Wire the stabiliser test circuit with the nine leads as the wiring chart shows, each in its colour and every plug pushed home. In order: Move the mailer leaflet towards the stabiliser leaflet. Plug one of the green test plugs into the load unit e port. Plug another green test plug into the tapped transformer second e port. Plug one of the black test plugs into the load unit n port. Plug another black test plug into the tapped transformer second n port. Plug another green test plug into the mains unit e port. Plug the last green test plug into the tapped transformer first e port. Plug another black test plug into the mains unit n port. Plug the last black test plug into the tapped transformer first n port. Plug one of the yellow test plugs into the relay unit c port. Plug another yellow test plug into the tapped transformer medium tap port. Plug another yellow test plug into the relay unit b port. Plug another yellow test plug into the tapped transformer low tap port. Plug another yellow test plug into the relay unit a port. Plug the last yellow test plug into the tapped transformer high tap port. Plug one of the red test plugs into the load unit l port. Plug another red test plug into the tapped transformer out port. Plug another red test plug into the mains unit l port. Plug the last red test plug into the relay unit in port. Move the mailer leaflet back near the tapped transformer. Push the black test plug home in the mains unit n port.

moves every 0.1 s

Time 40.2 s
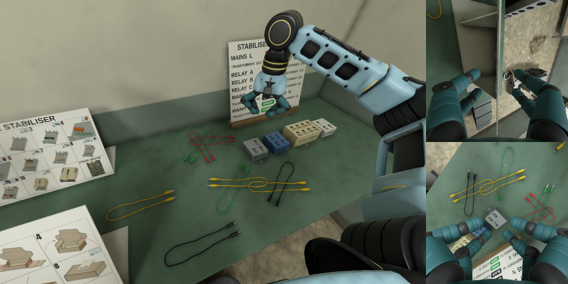C545 R538573352500600500406500534033t519476609i519524609m481517631r481483631e594543307 L376582272519586453533449420052t519534631i519466631m481466631r481534631e381531222 E478545

hold
hold
hold
L501499499t500505502i500495501m500495502r500505502
Lt500515503i500485502m500485503r500515503
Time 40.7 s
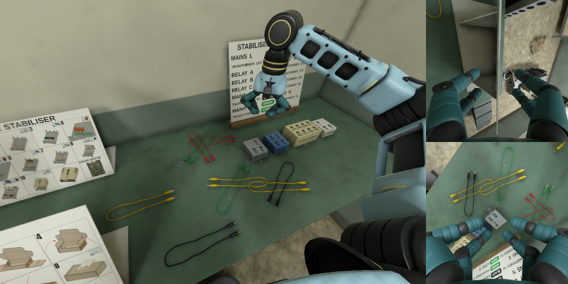C545 R538573352500600500406500534033t519476609i519524609m481517631r481483631e594543307 L376582272519586453533449420056t519536632i519464632m481464632r481536632e381531222 E478545

Lt500522502i500474501m500474502r500525502
Lt500526499i500472499m500473499r500527499
Lt500519497m500480497
hold
